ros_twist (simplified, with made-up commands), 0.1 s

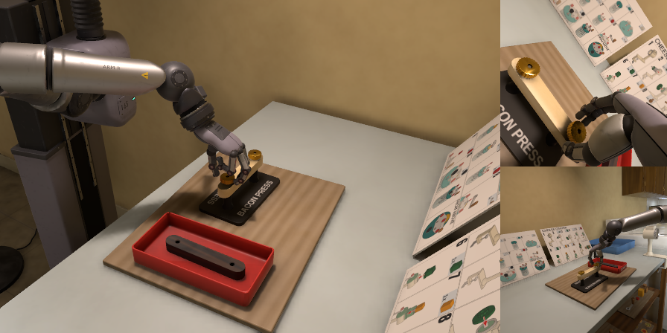R 473 -253 96, -1 0 -100, 99 -13 -1, 33, tips 12 16 104, 20 62 105, 5 62 105, -8 34 55. Base. Camera 682 -906 559, -21 81 -54, 97 26 3

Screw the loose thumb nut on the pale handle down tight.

twist: {linear: {x: 0.003, y: -0.006, z: -0.001}, angular: {x: 0.03, y: 0.00, z: 1.94}}
gripper: {position: 0.034}
thumb: {thumb_x: 0.000, thumb_y: 0.000, thumb_z: 0.000}
index: {index_x: 0.000, index_y: 0.000, index_z: 0.000}
middle: {middle_x: 0.000, middle_y: 0.000, middle_z: 0.000}
ring: {ring_x: 0.000, ring_y: 0.000, ring_z: 0.000}
cmd_vel: {linear: {x: 0.000, y: 0.000}, angular: {z: 0.00}}
